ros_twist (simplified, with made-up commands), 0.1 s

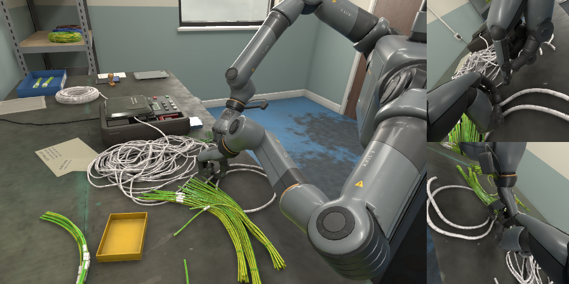R 498 62 41, 1 5 -100, 23 97 5, 0, tips 35 77 94, 29 107 123, 6 41 65, -13 37 59. L 500 173 2, 0 0 -100, -99 12 0, 0, tips 17 -34 107, 24 -50 109, 6 -44 67, -13 -42 59. Camera 243 784 501, 34 -80 -49, -92 -40 2

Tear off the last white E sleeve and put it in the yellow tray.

right_twist: {linear: {x: 0.000, y: 0.000, z: 0.000}, angular: {x: 0.00, y: 0.00, z: 0.00}}
right_gripper: {position: 0.000}
right_thumb: {thumb_x: 0.000, thumb_y: 0.000, thumb_z: 0.000}
right_index: {index_x: 0.000, index_y: 0.000, index_z: 0.000}
right_middle: {middle_x: 0.000, middle_y: 0.000, middle_z: 0.000}
right_ring: {ring_x: 0.000, ring_y: 0.000, ring_z: 0.000}
left_twist: {linear: {x: 0.000, y: 0.000, z: 0.000}, angular: {x: 0.00, y: 0.00, z: 0.00}}
left_gripper: {position: 0.000}
left_thumb: {thumb_x: 0.000, thumb_y: 0.000, thumb_z: 0.000}
left_index: {index_x: 0.000, index_y: 0.000, index_z: 0.000}
left_middle: {middle_x: 0.000, middle_y: 0.000, middle_z: 0.000}
left_ring: {ring_x: 0.000, ring_y: 0.000, ring_z: 0.000}
